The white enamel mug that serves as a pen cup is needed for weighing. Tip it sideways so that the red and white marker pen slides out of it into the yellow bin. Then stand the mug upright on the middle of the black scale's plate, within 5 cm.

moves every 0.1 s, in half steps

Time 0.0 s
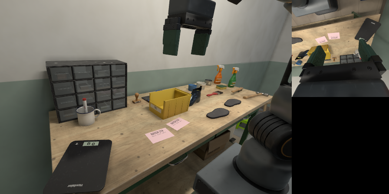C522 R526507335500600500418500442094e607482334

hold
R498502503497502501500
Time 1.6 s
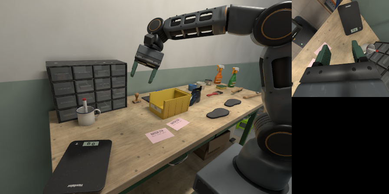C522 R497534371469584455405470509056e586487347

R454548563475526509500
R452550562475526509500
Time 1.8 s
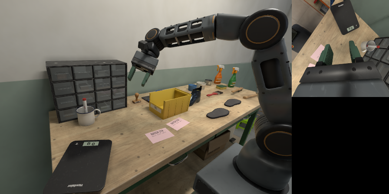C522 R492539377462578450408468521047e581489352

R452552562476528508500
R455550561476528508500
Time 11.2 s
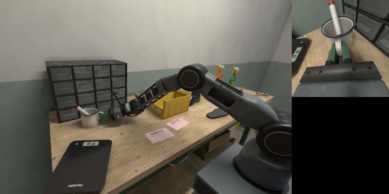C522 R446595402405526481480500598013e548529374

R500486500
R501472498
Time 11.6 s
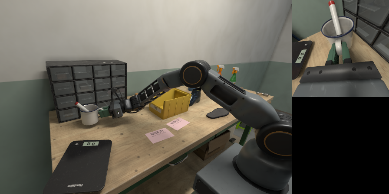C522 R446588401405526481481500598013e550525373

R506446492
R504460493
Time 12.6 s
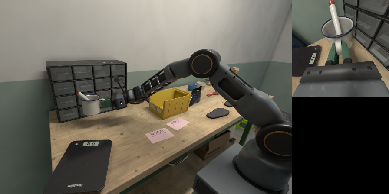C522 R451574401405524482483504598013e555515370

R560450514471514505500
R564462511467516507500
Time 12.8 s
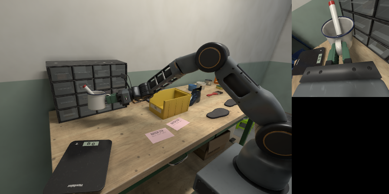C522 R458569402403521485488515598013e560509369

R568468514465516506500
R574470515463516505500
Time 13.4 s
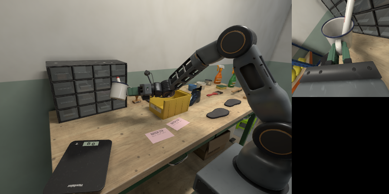C522 R485560410401513496503552586013e576497367

R602476531466516504500
R603480532468516505500
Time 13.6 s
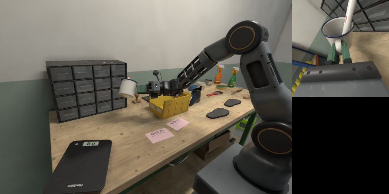C522 R496558413401512501508561578013e582494365

R603482532468516505500
R604484535465516506500
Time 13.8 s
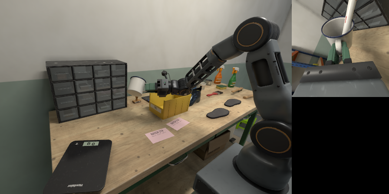C522 R507556417401510505511571570013e587491364

R604486535465516506500
R601490536465516506500
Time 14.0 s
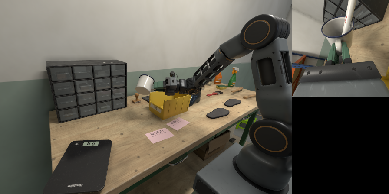C522 R518555420401510510514579560013e592489363

R597494535466516504500
R592498532465516506500
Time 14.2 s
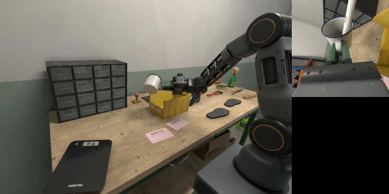C522 R528554424402510515516586548013e596488362

R584498529465516506500
R575500528463518505500
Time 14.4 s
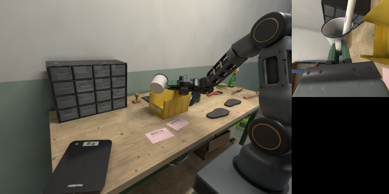C522 R536554427402510519517592536013e600488361

R564504526463518505500
R555506522465518506500
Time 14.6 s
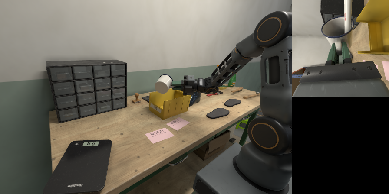C522 R543555430404512524517596522013e602487361

R544508520465516506500
R535510516465516506500
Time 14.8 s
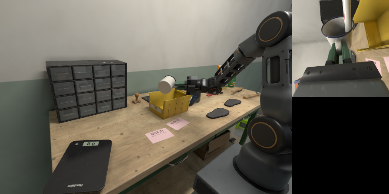C522 R546555431405513527517598511013e603487360

R526512512465516506500
R518512509465518506500
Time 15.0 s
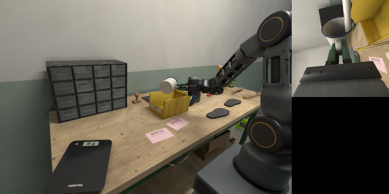C522 R550557433407516532515599494013e604487360

R507514507463518505500
R498514503465516506500
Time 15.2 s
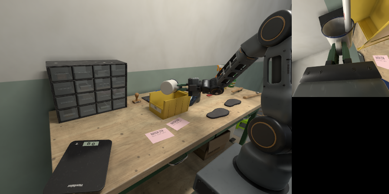C522 R550558434408518535513598483013e604486359

R493516503465516506500
R495518504466516504500
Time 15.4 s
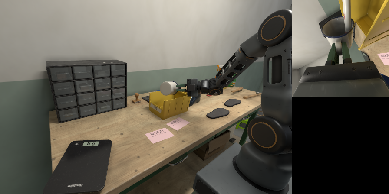C522 R549560434411523539509594467013e604486359

R494520506466516504500
R494520506465518506500
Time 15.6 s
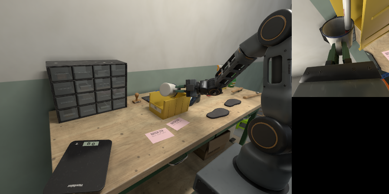C522 R549563435413527541506589454013e603486358

R494518506468516505500
R496516507473512504500
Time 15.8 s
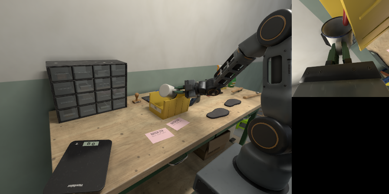C522 R548565435415530543502583444013e603486358

R497512505482508502500
R498506503489506502500
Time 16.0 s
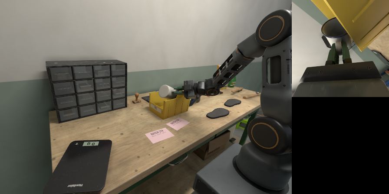C522 R548566436416532543499579439013e602486359

hold
R500500500
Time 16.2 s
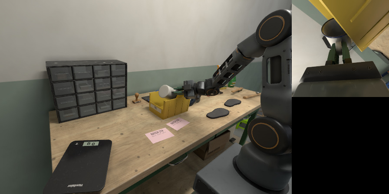C522 R548566436416533543499579438013e602486359

R500500500500500500500
hold
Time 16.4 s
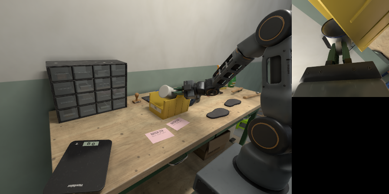C522 R548566436416533543499578438013e602487359

hold
hold
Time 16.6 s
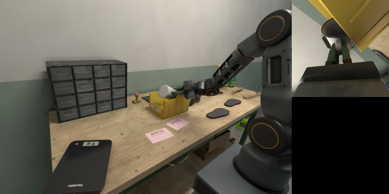C522 R548566436416533543499578438013e602486359

R503494499504498501500
R501488498512494501500
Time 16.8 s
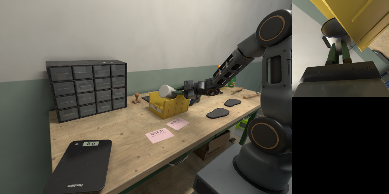C522 R548566436416532543499579439013e602486359

R499478497520490499500
R497472493527488499500
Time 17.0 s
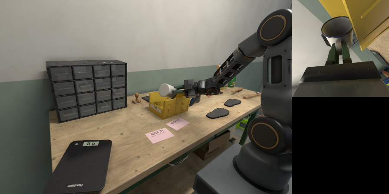C522 R548563435414529542502584447013e603486358

R493466486532484499500
R489468481532482499500
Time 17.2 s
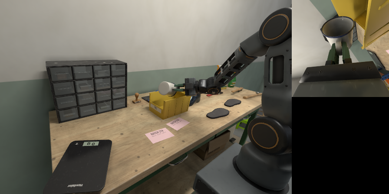C522 R547559433412524540506590457013e603486357

R482470476534482499500
R477474470534484499500
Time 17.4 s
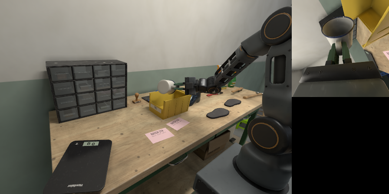C522 R545557431409520537508595469013e603485355

R469478463534484499500
R464480457534482499500
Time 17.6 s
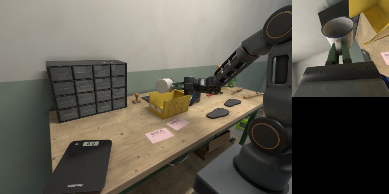C522 R541554427407516534510598482013e603485354

R461484450534482499500
R457488445534482499500
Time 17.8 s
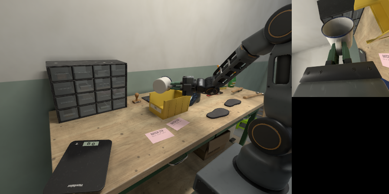C522 R537553421405513529512599495013e602484352

R453490440534482499500
R450492441534482499500
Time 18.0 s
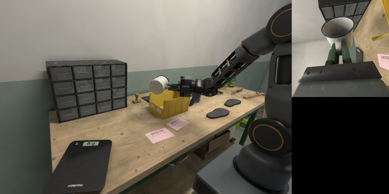C522 R532552415404510524512599509013e602484350

R449496440534482499500
R450498441534482499500
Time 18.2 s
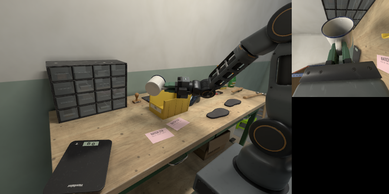C522 R527552408402508519512597522013e601484349

R450500441534482499500
R450502441533482500500
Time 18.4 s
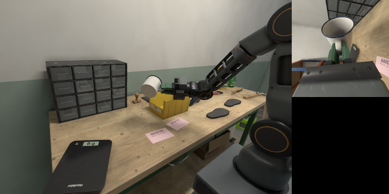C522 R521552402401506514510593535013e600484348

R449506440533482500500
R448508441534482499500
